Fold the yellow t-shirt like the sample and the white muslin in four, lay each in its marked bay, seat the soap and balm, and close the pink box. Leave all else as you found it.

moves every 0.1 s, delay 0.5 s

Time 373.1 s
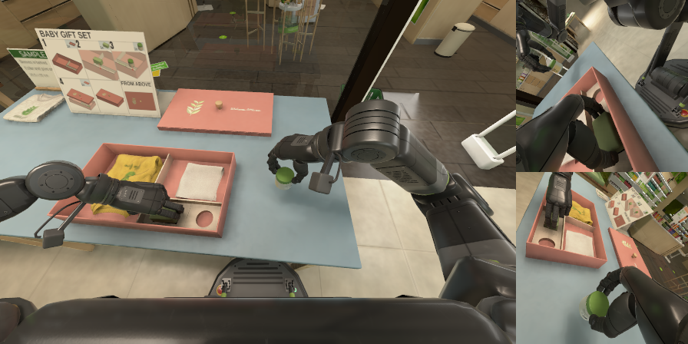C557 R515594312500600500421500561040t515519624i524573625m506574626r490543556l478541551e601587290 L431618295501599515400500506065t515495624i524415626m506414625r490457556l478458551e360549236 E500552

L501504500
L501504500
L500504500
L500503500
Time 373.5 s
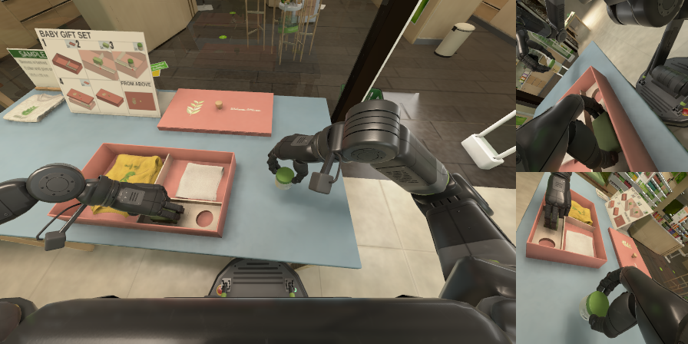C557 R515594312500600500421500561040t515519624i524573625m506574626r490543556l478541551e601587290 L431619295501599515400500506065t515495624i524415626m506414625r490457556l478458551e360549236 E500552

L500503501
L500504501
L500501500
hold
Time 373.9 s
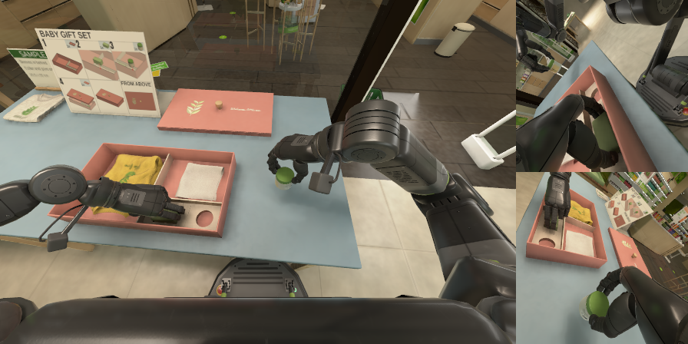C557 R515594312500600500421500561040t515519624i524573625m506574626r490543556l478541551e601587290 L431620295502599516400501507065t515495624i524415626m506414625r490457556l478458551e360549236 E500552

hold
hold
hold
hold
